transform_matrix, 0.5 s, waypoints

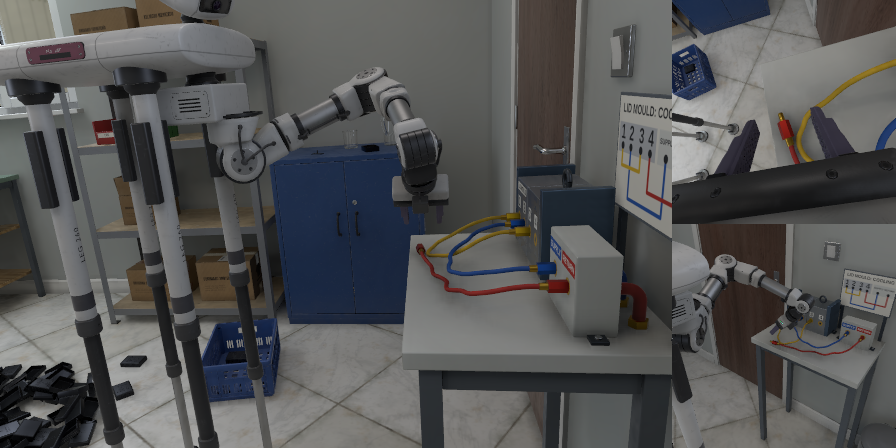R 665 -40 85, -1 64 -77, 100 1 0, 60. Base. Camera 719 -1110 380, -22 94 -27, 98 20 -8
matrix: -0.007 1.000 -0.009 0.665 0.766 0.011 0.643 -0.040 0.643 -0.002 -0.766 0.085; gripper: 0.060
base: 0.000 0.000 0.000

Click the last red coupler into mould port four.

matrix: -0.037 0.999 -0.036 0.656 0.768 0.051 0.639 -0.017 0.640 -0.003 -0.769 0.039; gripper: 0.033
